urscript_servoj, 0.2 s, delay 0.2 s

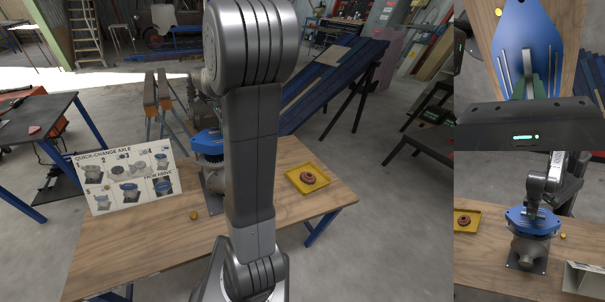R joints -33 23 82 0 75 90, 478 194 374, 0 0 -100, 84 55 0, 14. Torso joints 464. Camera -87 24 793, 72 20 -67, 27 -96 0
servoj([-0.5749, 0.3973, 1.4373, 0.0037, 1.3070, 1.5633])
rq_move(223)
set_torso([0.464])

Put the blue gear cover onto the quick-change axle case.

servoj([-0.5718, 0.3992, 1.4457, 0.0033, 1.2959, 1.5591])
rq_move(255)
